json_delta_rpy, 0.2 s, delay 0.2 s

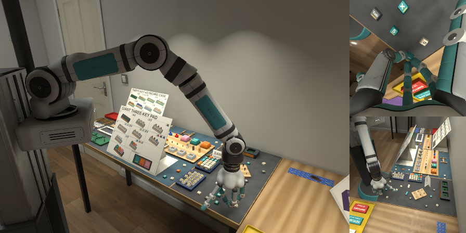R 634 -213 53, 0 0 -100, 42 -91 0, 12, tips 0 -14 147, 109 -36 133, 8 12 147, -8 11 146, -108 -35 133. Base. Camera 255 -787 644, 26 90 -34, 96 -29 -2

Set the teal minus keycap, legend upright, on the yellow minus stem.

{"arm": {"position": {"x": -10.3, "y": 40.8, "z": 2.3}, "rotation": {"roll": 0.0, "pitch": 0.0, "yaw": -1.6}, "grip": 0.06}}
